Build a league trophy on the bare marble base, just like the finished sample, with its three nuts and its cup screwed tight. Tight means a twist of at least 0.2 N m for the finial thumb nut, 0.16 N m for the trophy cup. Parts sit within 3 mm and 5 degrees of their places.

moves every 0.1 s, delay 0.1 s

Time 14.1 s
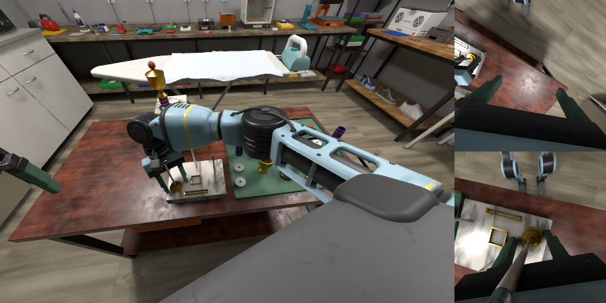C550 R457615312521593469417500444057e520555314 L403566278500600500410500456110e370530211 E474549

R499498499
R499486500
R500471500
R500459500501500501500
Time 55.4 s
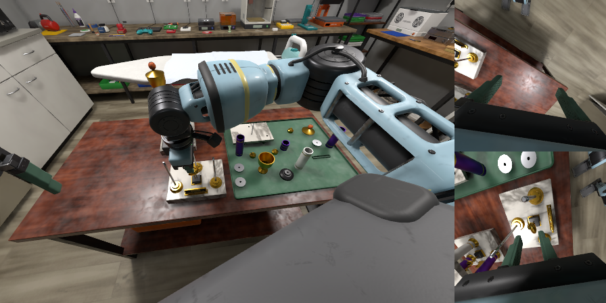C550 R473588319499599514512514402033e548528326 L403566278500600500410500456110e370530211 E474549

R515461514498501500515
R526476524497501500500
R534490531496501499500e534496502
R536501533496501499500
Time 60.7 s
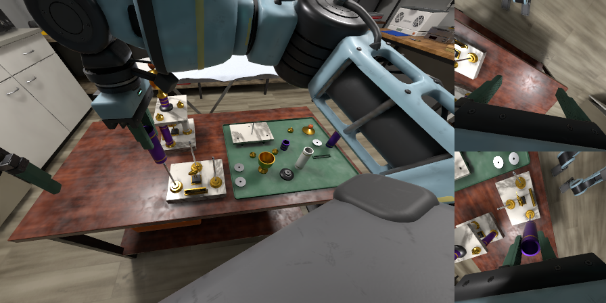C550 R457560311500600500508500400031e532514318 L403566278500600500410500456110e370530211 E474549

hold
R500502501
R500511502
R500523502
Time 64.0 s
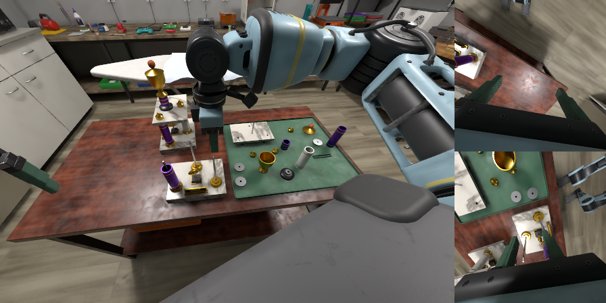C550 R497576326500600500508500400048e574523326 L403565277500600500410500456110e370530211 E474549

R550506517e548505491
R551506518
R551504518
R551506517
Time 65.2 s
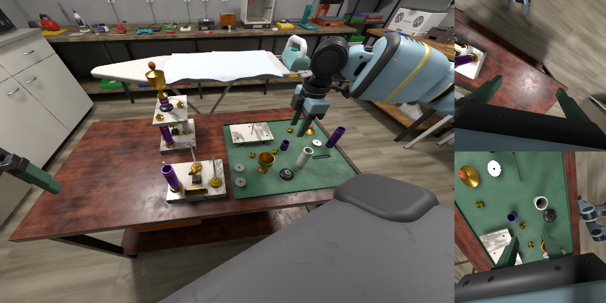C550 R564583350500600500508500400048e624534302 L403566278500600500410500456110e370530211 E474549

R550505517
R550506518
R551505518
R551505517
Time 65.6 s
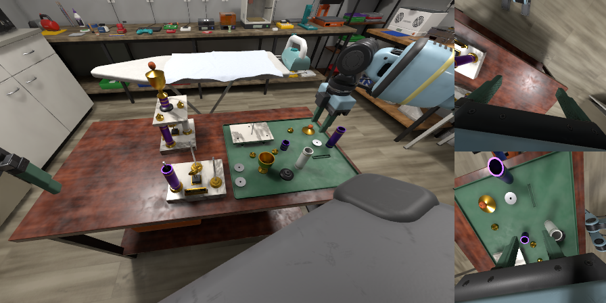C550 R586585357500600500508500400048e630536295 L403566278500600500410500456110e370530211 E474549

R551505517
R550505517
R551506517
R541510514
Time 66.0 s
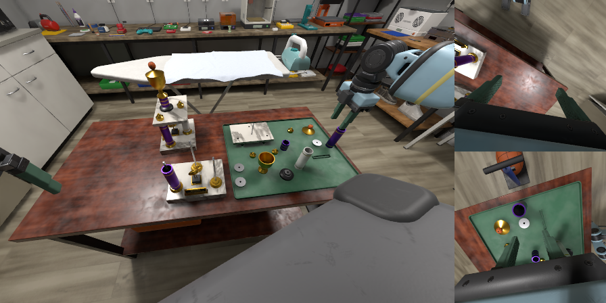C550 R608588365500600500508500400048e632537293 L403566278500600500410500456110e370530211 E474549

R525517509
R511517504
R504509501
hold
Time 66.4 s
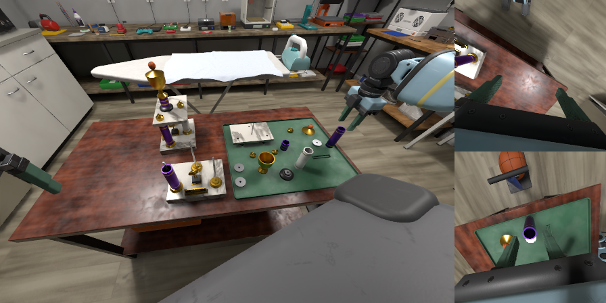C550 R616594367500600500508500400048e632538293 L403566278500600500410500456110e370530211 E474549

hold
hold
R498513501
R497526502
R499530501
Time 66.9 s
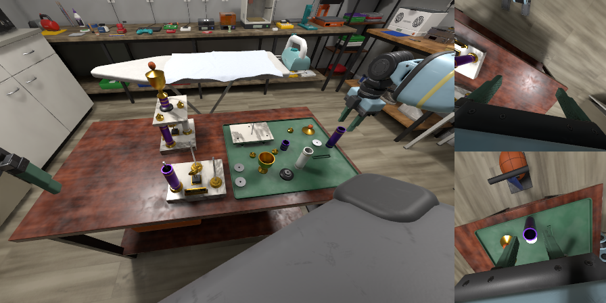C550 R615597368500600500508500400048e632539293 L403566278500600500410500456110e370530211 E474549

R500526500
R500516500
hold
hold
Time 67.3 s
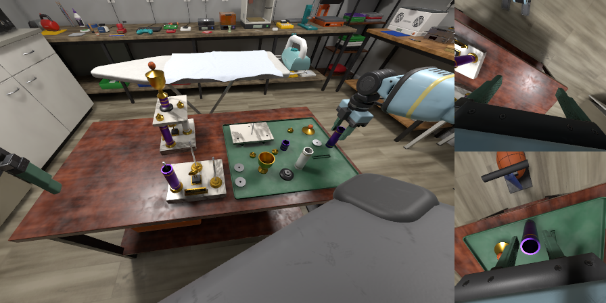C550 R615607368500600500508500400048e631540294 L403566278500600500410500456110e370530211 E474549

hold
R500500500500500500478
hold
hold
hold
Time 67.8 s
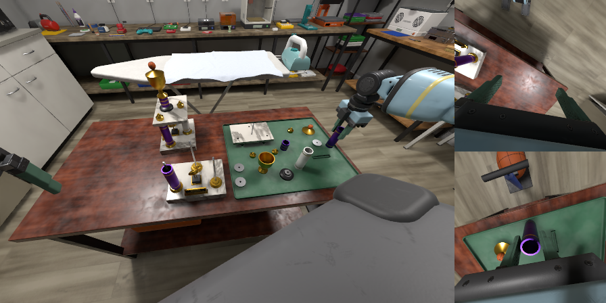C550 R615606368500600500508500400031e631540294 L403566278500600500410500456110e370530211 E474549

hold
hold
R500493500
R500480500
R495468497
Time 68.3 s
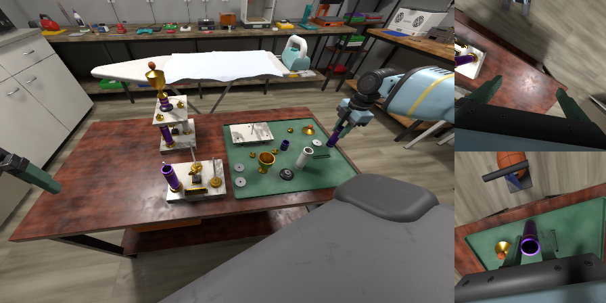C550 R615603368500600500508500400031e631539293 L403566278500600500410500456110e370530211 E474549

R486460494
R474462490
R463471486
R456480482
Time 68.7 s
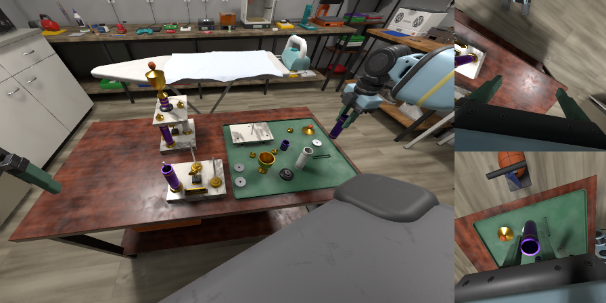C550 R604587364501600500508500400031e632538292 L403566278500600500410500456110e370530211 E474549

R453486481
R452489481
R452489481
R452489481e492496512
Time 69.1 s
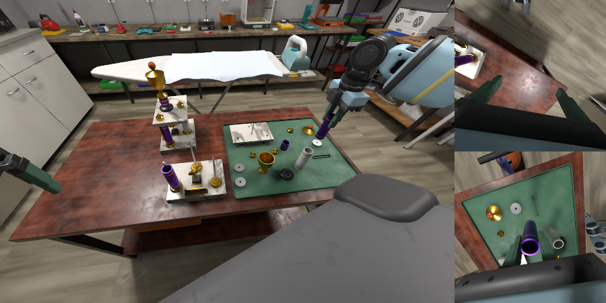C550 R584581355501600500508500400031e630537295 L403566278500600500410500456110e370530211 E474549

R452489481500500501500e489494514
R452490481e487494516 Le499499499
R452490481
R452489481
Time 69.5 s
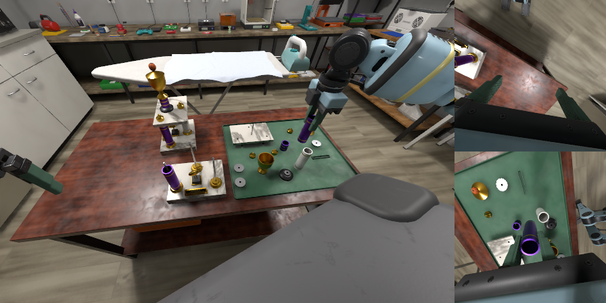C550 R563578347501600501508500400031e624536303 L403567278500600500410500456110e370531211 E474549

R453489480
R453489480e475491522 Le499500500
R452488481e471489521
R452488481e469490522
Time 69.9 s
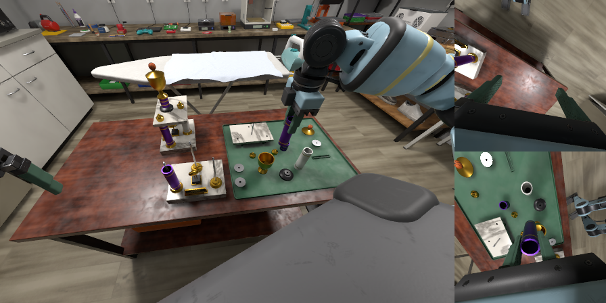C550 R542572338500600500508500400031e613532312 L403566278500600500410500456110e370530211 E474549

R452489480e465491522
R453489481e463490520
R453489481e461489518
R452489480
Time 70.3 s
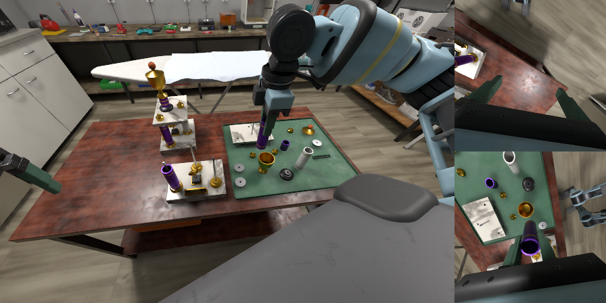C550 R522567329501600500508500400031e596526321 L403566277500600500410500456110e370530211 E474549

R452489480
R453489481500500501500
R453489481e455486507
R457490482
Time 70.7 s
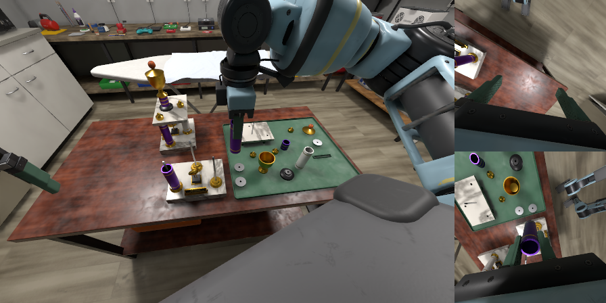C550 R501562321500600500508500400031e576521326 L403566278500600500410500456110e370530211 E474549

R465492485
R477495491
R490497497
hold
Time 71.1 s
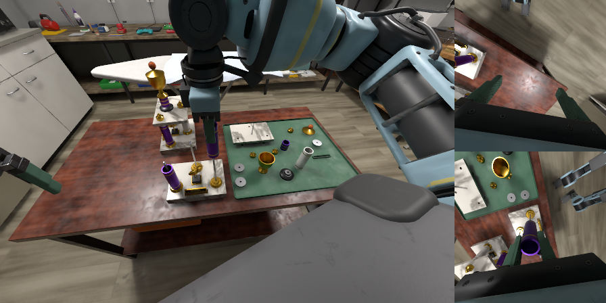C550 R490560316500600500508500400031e565519326 L403566278500600500410500456110e370530211 E474549

R501500500
hold
R500506501
R500517502500500499500
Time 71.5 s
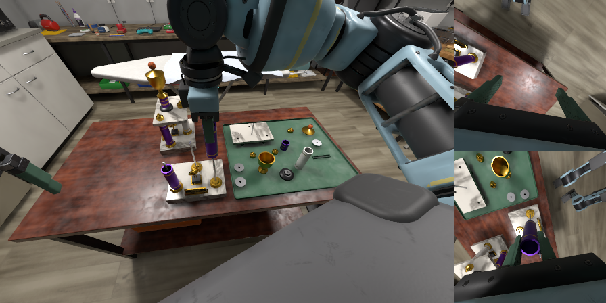C550 R490561316500600500508500400031e565520327 L403566278500600500410500456110e370530211 E474549

R500531502
R500542501
R501547501e503522503
R500549500e502520502
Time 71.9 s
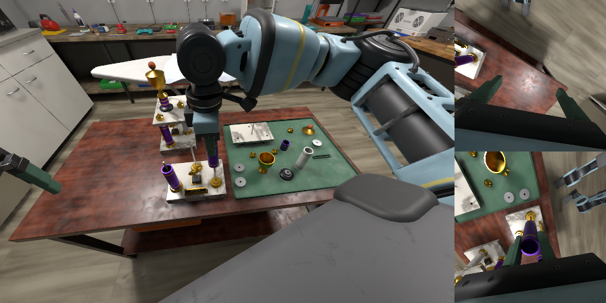C550 R490577317501600500508500400031e565528328 L403566278500600500410500456110e370530211 E474549

R500545500e501522502
R500538500e499519501
R500529500
R500518500500500500500
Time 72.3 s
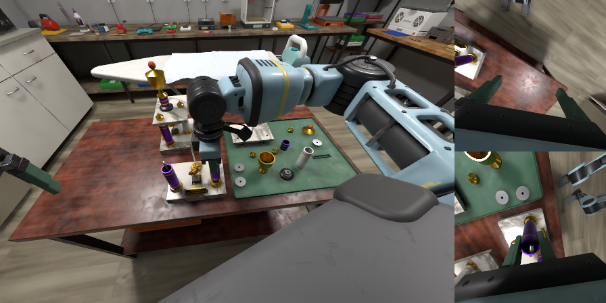C550 R490594317501600500508500400031e565536328 L403566278500600500410500456110e370530211 E474549

R501512499
R500504500
hold
hold
R500501500500500500517
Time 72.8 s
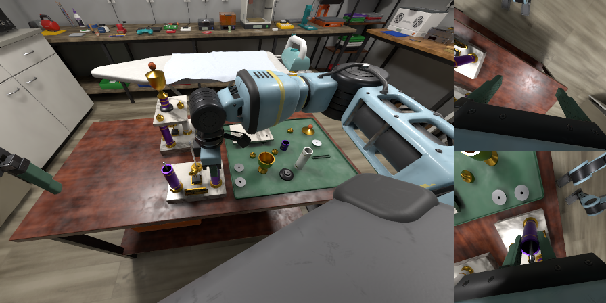C550 R490597317501600500508499400031e565538329 L403566278500600500410500456110e370530211 E474549

hold
hold
hold
R500492500
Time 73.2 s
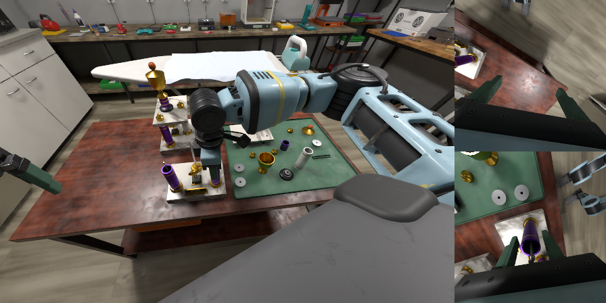C550 R490598317501600499508499400048e565538329 L403566278500600500410500456110e370530211 E474549

R501479501
R512473503
R529477508
R543486512
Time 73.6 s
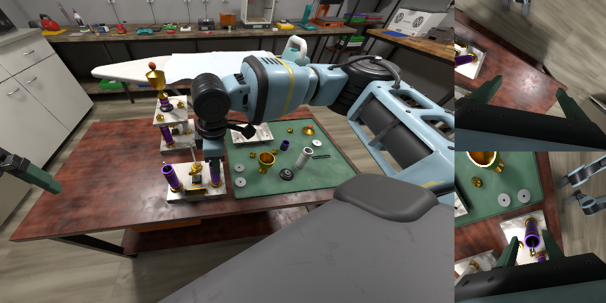C550 R496588319501600500508500400048e572534328 L403566278500600500410500456110e370530211 E474549

R550495513e551496490
R552500514 Le500502501
R552502514
R552503513
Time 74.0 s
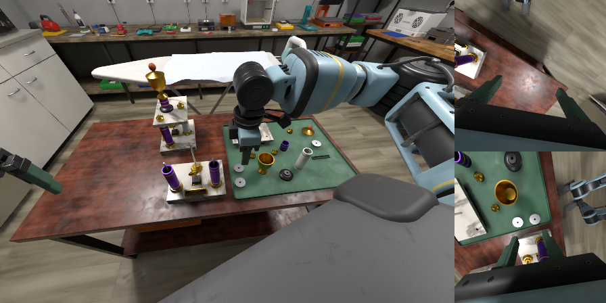C550 R519587324501600500508500400048e595535322 L403566278500600499410500456110e370531211 E474549

R551501514e548499476
R552502514
R552502514
R552502514500500500500
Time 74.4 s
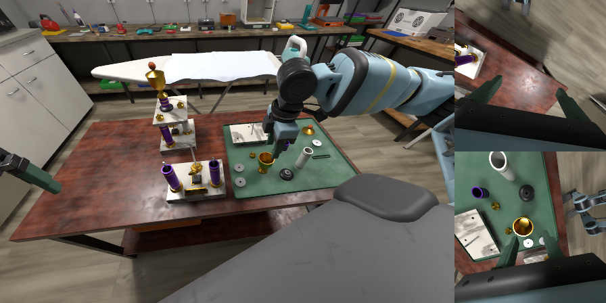C550 R541588331500600500508500400048e615536311 L403566278500600500410500456110e370531211 E474549

R552502514
R553502514
R552502514
R543507511
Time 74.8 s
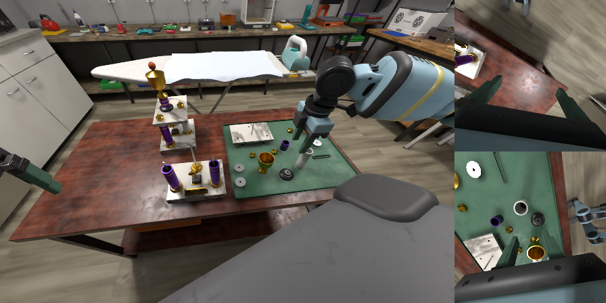C550 R564589337500600500508500400048e629537297 L403566278500600500410500456110e370531211 E474549

R527516507
R512516503
R504508501
hold
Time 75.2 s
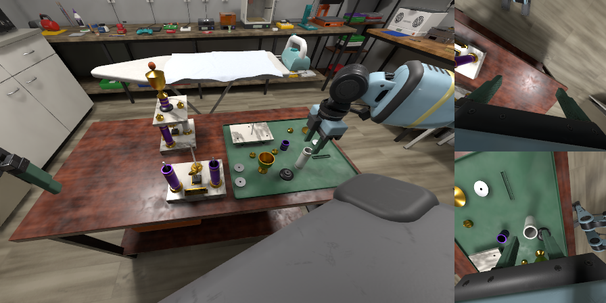C550 R572594339500600500508500400048e632538292 L403566278500600500410500456110e370531211 E474549

R500500500
hold
R500507500
R500520499501500500500
R500528499
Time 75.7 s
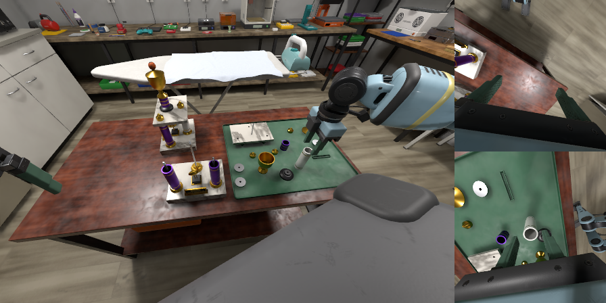C550 R572598339500600500508500400048e632539292 L403566278500600500410500456110e370531211 E474549

R501528499
R500521500
R500510500
hold
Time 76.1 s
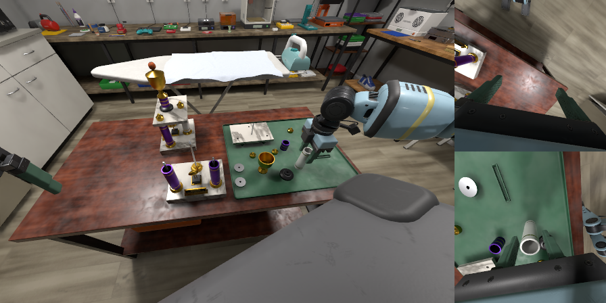C550 R572607338500600500508500400048e632540292 L403566278500600500410500456110e370531211 E474549

hold
hold
R500499500500500500479
hold
R500500500
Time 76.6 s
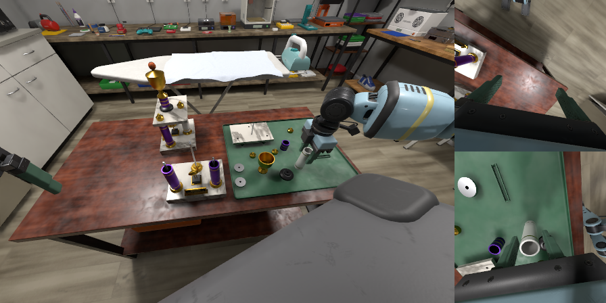C550 R572607338500600501508501400036e632540292 L403566278500600500410500456110e370531211 E474549

hold
hold
R500500500500499500494
R500493500
R499480500500500500500
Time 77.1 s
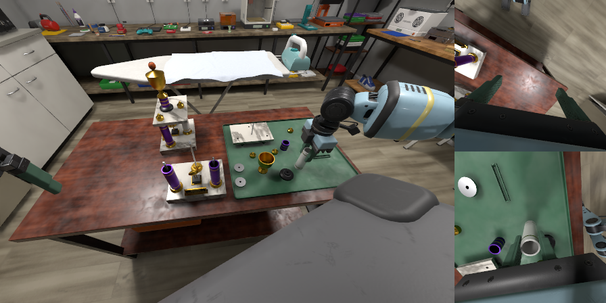C550 R572606338500600500508500400031e632540292 L403566278500600500410500456110e370531211 E474549

R494468500
R485459499
R472460499
R460469498e478491528 Le499500500
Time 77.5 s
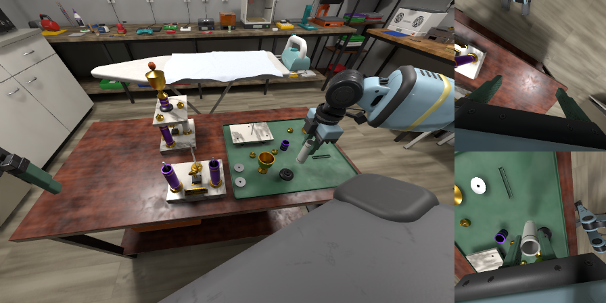C550 R567591338500600501508501400031e629538296 L403566278500600500410500456110e370531211 E474549

R453478497e472490532
R450482497e468491533
R449485497e465492532
R449485497e462490530
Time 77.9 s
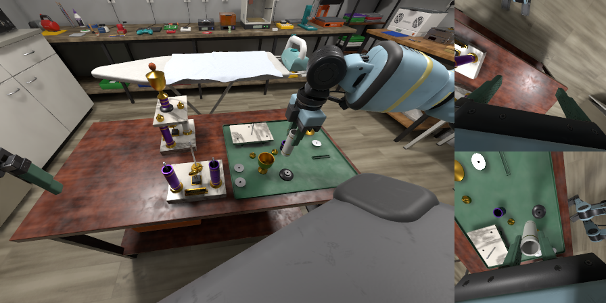C550 R547582337501600501508501400031e615534310 L403566278500600500410500456110e370531211 E474549

R449485497
R448485497
R449486497
R449485497500500501500
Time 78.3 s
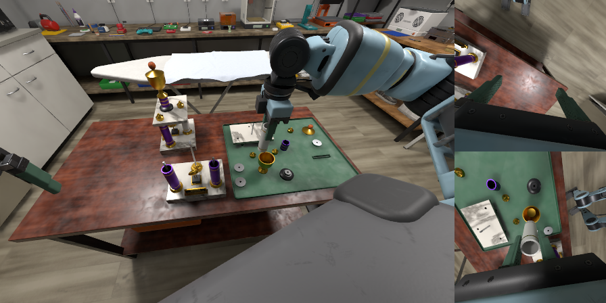C550 R524575335501600500508500400031e596530321 L403566278500600500410500456110e370531211 E474549

R449485497e454487514
R449486497e451485511
R449486497
R449485497
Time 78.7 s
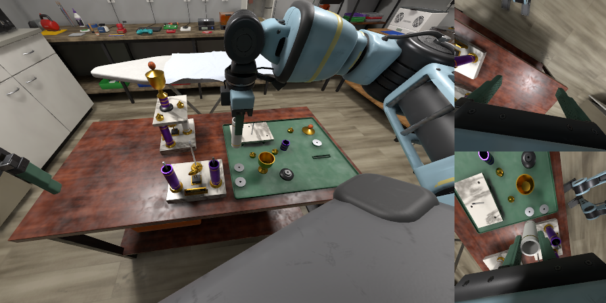C550 R502569334500600500508500400031e574524327 L403566278500600500410500456110e370531211 E474549

R449485497
R450485497
R455487497e454490495
R463489497e464489493
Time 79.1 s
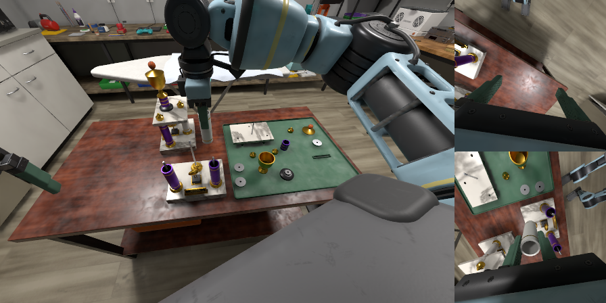C550 R480562333500600500508500400031e553520326 L403566278500600500410500456110e370531211 E474549

R476493498
R490498500
R498499501
hold
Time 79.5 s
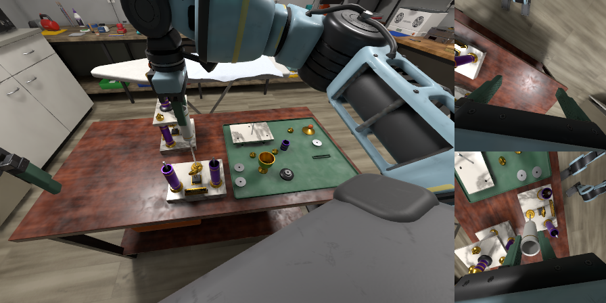C550 R471560332500600500508500400031e546519324 L403566278500600500410500456110e370531211 E474549

hold
R500512500499500499500
R500525501
R500537501
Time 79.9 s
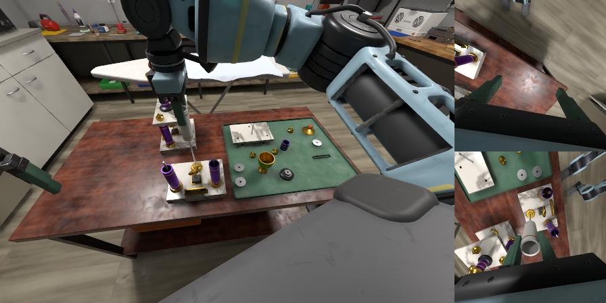C549 R471563332501600500508500400031e546522325 L403566278500600500410500456110e370531212 E474549

R501544500
R501549500e502523504
R500548500e502522503
R500541500e500520502 Le501499499
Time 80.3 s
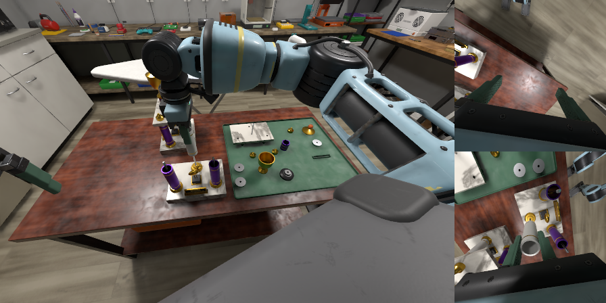C550 R471583332501600499508499400031e547532327 L403566278500600500410500456110e370531211 E474549

R500533499e500517501
R500523500e500509500
R500517500e500508500
R500507500
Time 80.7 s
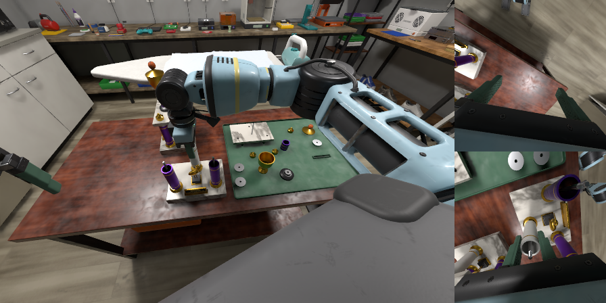C550 R471596332501600499508499400031e547537327 L403566278500600500410500456110e370531211 E474549

hold
hold
hold
R500501500500500500517
hold
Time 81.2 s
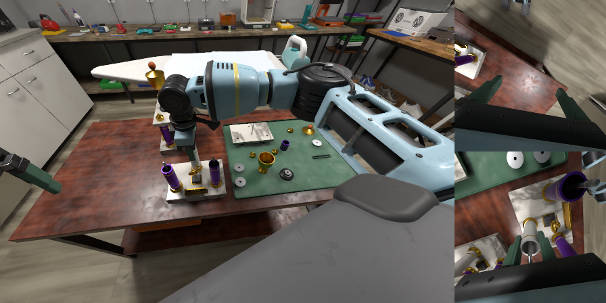C550 R471597332500600500508500400031e547538327 L403566278500600500410500456110e370531211 E474549

hold
hold
R502493501500500500505
R506482502
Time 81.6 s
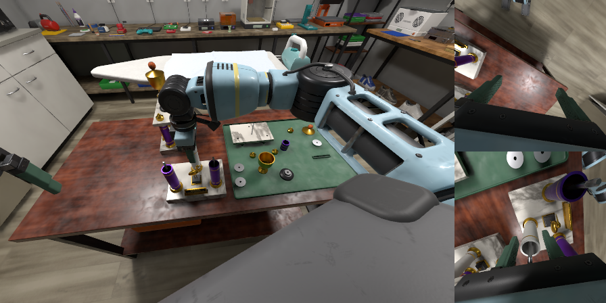C550 R471597332501600500508500400053e548537327 L403566278500600500410500456110e370531211 E474549

R518481505
R537492510
R550502514e549498503
R554505515
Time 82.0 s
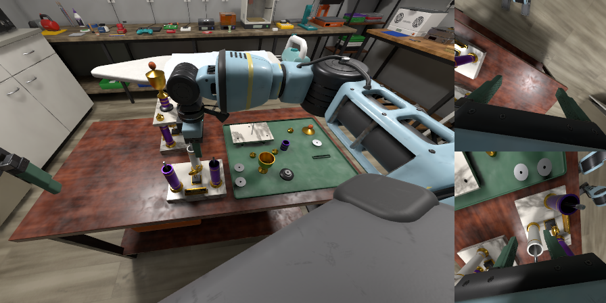C550 R483592336500600500508500400053e562535328 L403566278500600500410500456110e370530211 E474549

R553504515
R553504514
R553503515
R554504515e547501488
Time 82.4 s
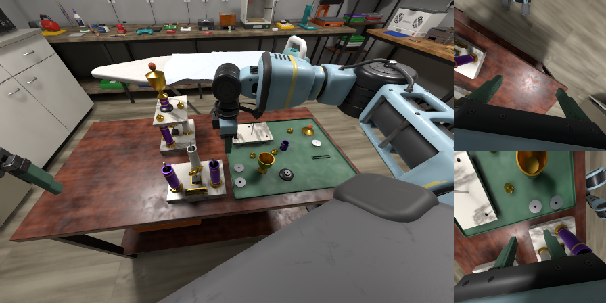C550 R506594342500600500508500400053e584537326 L403567278500600500410500456110e370531211 E474549

R553505514e543499486
R553504514
R553503515
R553505515
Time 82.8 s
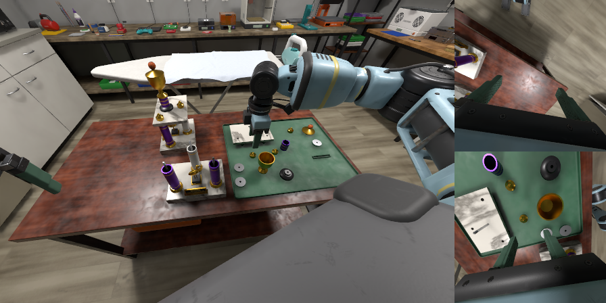C550 R530596349500600500508500400053e603537319 L403566278500600500410500456110e370531211 E474549

R553504515
R553504514
R554504514
R553504515e524499480
